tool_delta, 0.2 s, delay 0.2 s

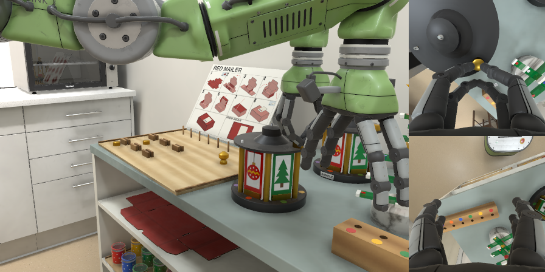R 202 178 467, 0 100 0, -34 0 94, 126, tips 18 -74 147, 18 74 147, -18 74 147, -18 -74 147. L 201 190 723, -1 100 1, 100 1 -3, 8, tips 18 13 144, 18 -12 145, -18 -4 145, -18 6 145. Base. Camera 353, 0 25 97, 100 -1 0

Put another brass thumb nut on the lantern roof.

R501500499500500500500 L531473443500500498519t500509502i500491501m500483501r500516501 B500500500
